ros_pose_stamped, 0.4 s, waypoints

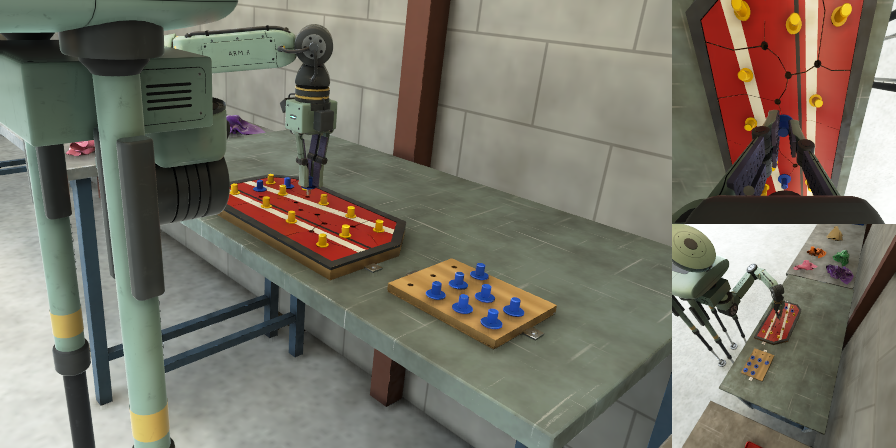R 572 140 97, 0 0 -100, -100 1 0, 11. Base. Camera -132 -711 446, 63 68 -37, 75 -66 6
pose: {position: {x: 0.5723, y: 0.1396, z: 0.0970}, orientation: {x: -0.703, y: 0.711, z: -0.001, w: 0.001}}
gripper: {position: 0.0110}
base: {forward: 0.0000, left: 0.0000, turn_left: 0.000}

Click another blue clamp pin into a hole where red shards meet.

pose: {position: {x: 0.5555, y: 0.2352, z: 0.0931}, orientation: {x: -0.703, y: 0.712, z: -0.001, w: 0.002}}
gripper: {position: 0.0000}
base: {forward: 0.0002, left: 0.0000, turn_left: 0.000}
